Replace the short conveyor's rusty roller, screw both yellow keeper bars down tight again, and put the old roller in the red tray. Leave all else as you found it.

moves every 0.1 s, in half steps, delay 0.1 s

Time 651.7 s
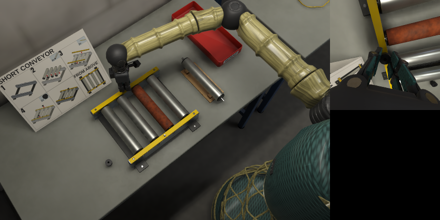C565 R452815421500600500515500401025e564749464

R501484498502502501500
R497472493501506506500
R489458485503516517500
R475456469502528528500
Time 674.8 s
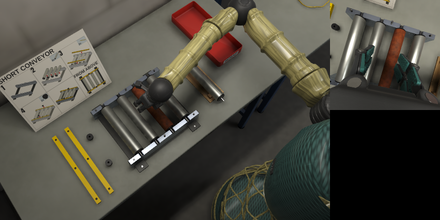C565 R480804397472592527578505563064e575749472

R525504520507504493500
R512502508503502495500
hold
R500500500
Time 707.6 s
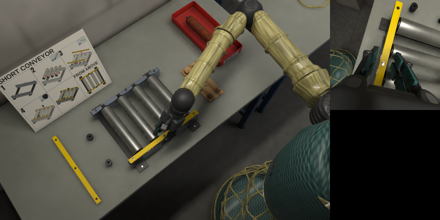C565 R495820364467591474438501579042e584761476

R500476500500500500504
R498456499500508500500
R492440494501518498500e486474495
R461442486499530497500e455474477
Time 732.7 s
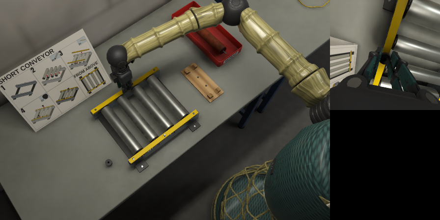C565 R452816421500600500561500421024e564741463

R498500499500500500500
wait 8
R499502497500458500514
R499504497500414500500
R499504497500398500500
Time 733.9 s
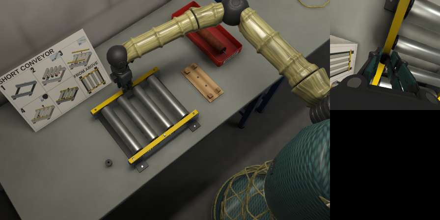C565 R452816421500600500577500436033e564742463

R500500500500396500500e505512503
R502498501500398500500
R500498500500398500500
R498498499501398503500
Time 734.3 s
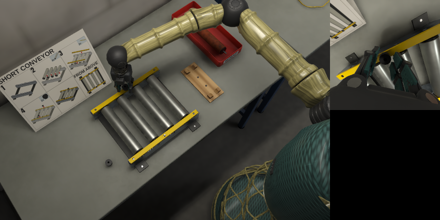C565 R452817421500600500600500508039e564743463

R501500498501396503500
R502500501502396501500e499512502
R500500500500398500500
R499500497500398500500
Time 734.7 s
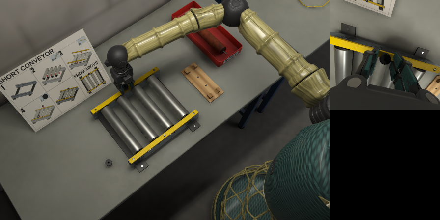C565 R452817421500600500565500576039e564745464

R499498497502398501500
R501498498502396501500
R500498500502398501500e503508502
R500498500502398501500
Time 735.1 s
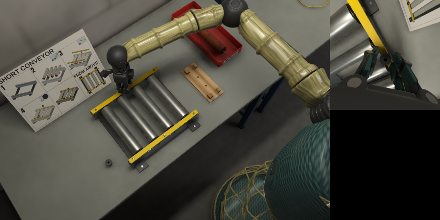C565 R452817421500600500493500600039e564745464

R500500500500396500500
R498500499500398500500
R499500497502398501500e502508501
R501500498502398501500
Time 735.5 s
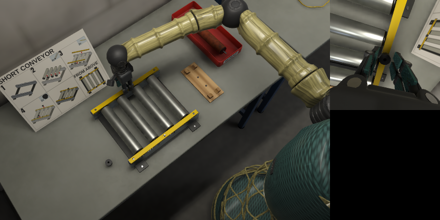C565 R452816421500600500425500566039e564746464

R502498501500396500500
R500498500500398500500
R499500497502398501500
R499500497502398501500e502508501
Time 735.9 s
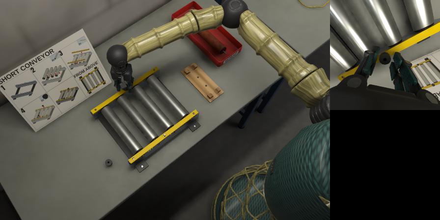C565 R452816421500600500400500494039e564746464

R500498500502398501500
R502500501500396500500
R501498498500398500500
R499498497502398501500e500504500
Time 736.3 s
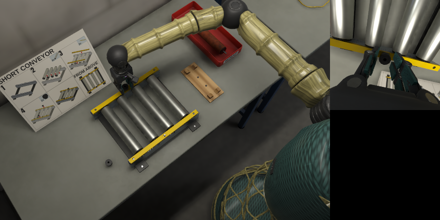C565 R452816421500600499433500425039e564747464

R499498497502436501461
R500500500500518500500
R500498500500578500500
R499498497498600499500e498498499
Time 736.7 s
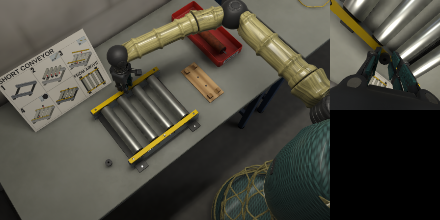C565 R452816421500600500448500415027e564747464

R499498497498602499500
R499498497498602499500e500504500
R501498498498600499500
R501498498498602499500
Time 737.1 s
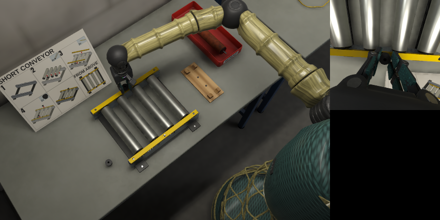C565 R452816421500600500403500475027e564747464

R499498497498602499500
R499498497498602499500
R499498497498602499500e500502500
R499498497498600499500
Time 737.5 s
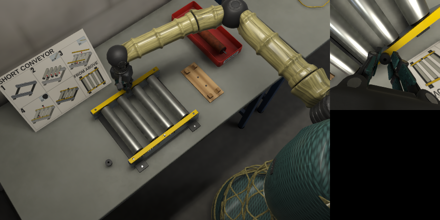C565 R452816421500600500413500549027e564746464

R499498497498602499500
R499498497498602499500
R499498497498600499500e498500499
R499498497498602499500
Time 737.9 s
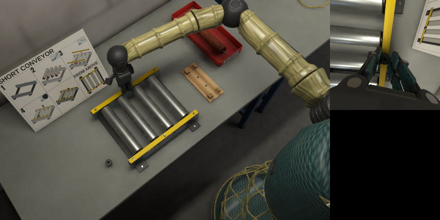C565 R452816421500600501471499596027e564745464

R499498497498602499500
R499498497497600501500
R499498497497600501500e503504502
R499498497497602501500
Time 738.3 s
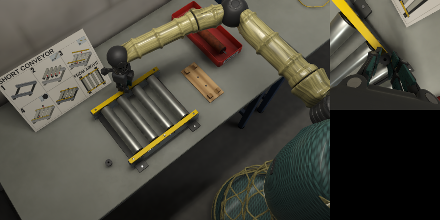C565 R452817421500600501545499589027e564744464

R499498497497602501500
R499498497497602501500
R499498497497602501500
R499498497497602501500e503502502
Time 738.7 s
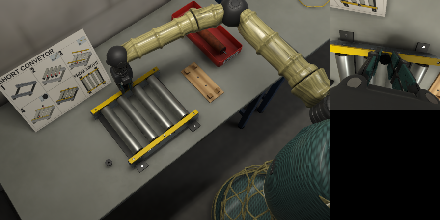C565 R452817421500600501595499532027e564743463

R499498497497602501500
R499498497497602501500
R499498497497600501500
R499498497499598502500
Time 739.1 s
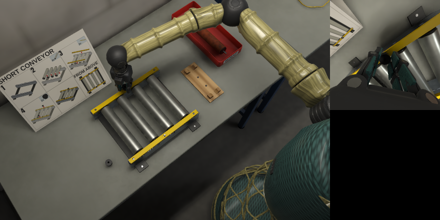C565 R452817421500600500590500457027e564742463

R499498497499566502500e503500502
R499498497499528502500
hold
hold
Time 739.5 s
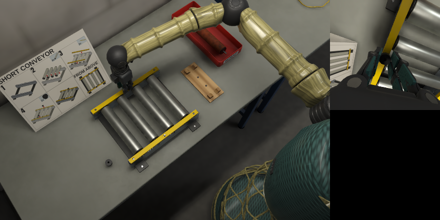C565 R452817421500600500566500425027e564742463

R499498497500456500512
R499498497500412500500
R499498497499396502500
R502500501499396502500e502512504
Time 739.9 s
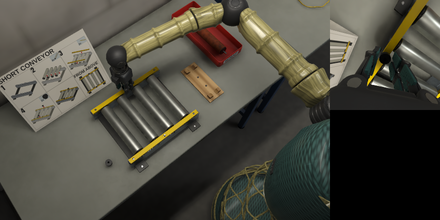C565 R452816421501600500591500459039e564742463

R502500501502396501500
R500500500502396501500
R501500498500398500500
R500500500500398500500e503510502
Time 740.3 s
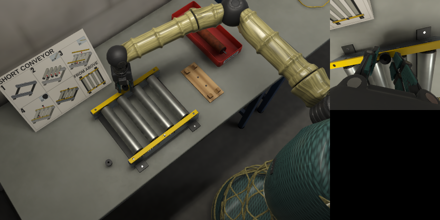C565 R452816421500600500594500535039e564743463

R500500500502398501500
R500502500502398501500
R499498497500396500500
R501498498500398500500e503508502
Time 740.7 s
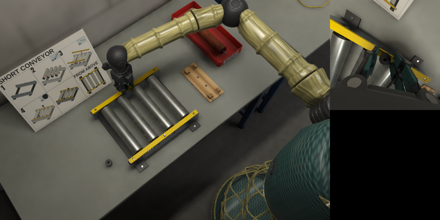C565 R452817421500600500542500591039e564744463

R500498500499398502500
R500500500502396501500
R498500499502398501500
R499500497500398500500e502508501
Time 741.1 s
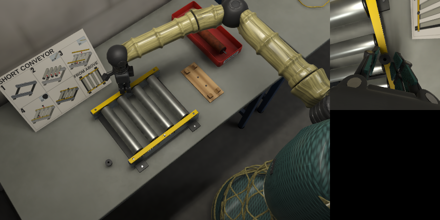C565 R452817421500600500466500594039e564745464

R501498498500398500500
R500500500502396501500
R500500500502398501500e502506501
R499498497500398500500
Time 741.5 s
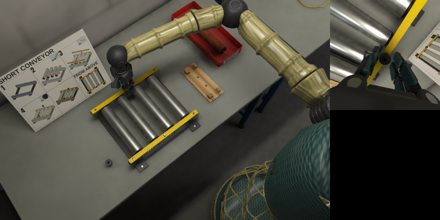C565 R452817421500600500410500543039e564746464

R501500498500398500500
R500500500502396501500
R500500500502396501500e503510502
R501498498500398500500
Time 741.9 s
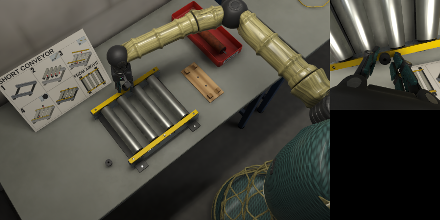C565 R452817421500600500405500467039e564748464

R501500498500398500500
R498498499502398501500
R498498499502398501500
R501498498500436500461
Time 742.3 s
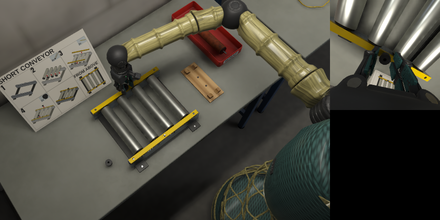C565 R452817421500600500456500410039e564748464

R501500498500518500500e503508502
R500500500500580500500
R498500499498600499500
R498500499498604499500
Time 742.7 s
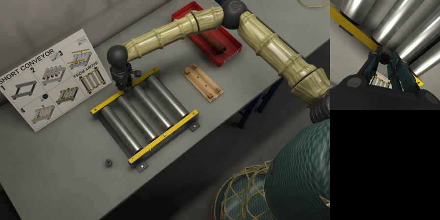C565 R452816421500600500438500421025e564748464

R499500497500604500500
R501500498500604500500e502498501
R500500500498602499500
R500500500498602499500
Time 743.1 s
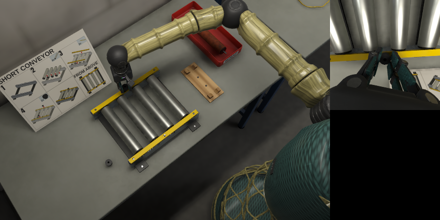C565 R452817421500600500401500487025e564747464

R499500497498604499500e498498499
R499500497498602499500
R499500497498602499500
R499500497498602499500e498500499
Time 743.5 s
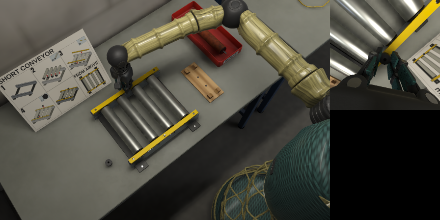C565 R452817421500600500421500561025e564746464

R499500497498602499500
R501500498498604499500
R501500498498602499500e500500500
R499500497497602501500
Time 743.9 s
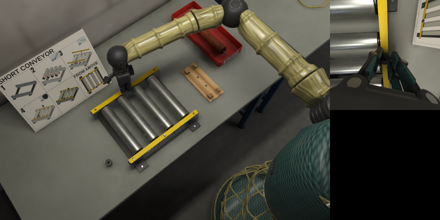C565 R452817421500600501486499599025e564745464

R499500497497604501500
R499500497496602499500
R499500497496602499500e502500501
R499500497497602501500
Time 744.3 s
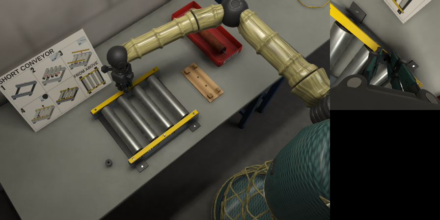C565 R452817421500600500559499581025e564744463

R499500497497604501500e503502502
R499500497497602501500
R499500497497602501500
R499500497498602499500e498498499
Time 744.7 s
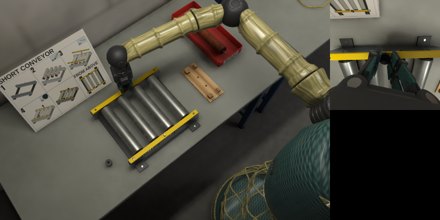C565 R452817421500600500599500516024e564743463

R499500497498602499500
R499500497498604499500
R499500497498602499500e498498499
R499500497498568499500
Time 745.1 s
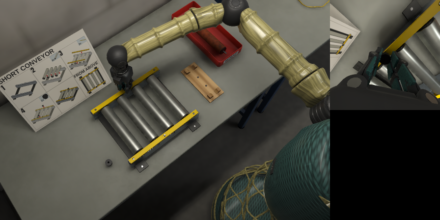C565 R452817421500600500581500442024e564742463

R499500497498526499500
hold
hold
R501500498500500500500
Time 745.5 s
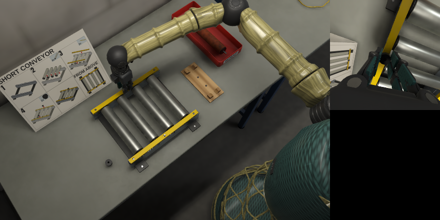C565 R452817421500600501567500426024e564742463

hold
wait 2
R499500497500492500514
R499500497500460500500
R498500499500426500500
